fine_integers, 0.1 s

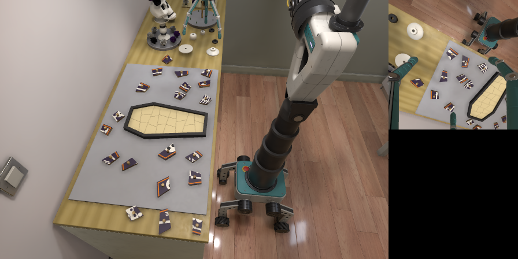R 404 -385 273, 3 11 -99, 7 99 11, 175, tips 0 -96 200, 83 48 200, -83 48 200. Base. Camera 339 686 920, 6 -59 -80, -100 -10 -1
40412,-38513,27320,1114,31113,1750,17490,0,-9618,19958,8319,4795,19963,-8320,4796,19963,0,0,0

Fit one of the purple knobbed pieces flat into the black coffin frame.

39884,-38186,26221,1390,30935,3141,17490,0,-9617,19958,8319,4795,19963,-8319,4795,19963,-3,3,0
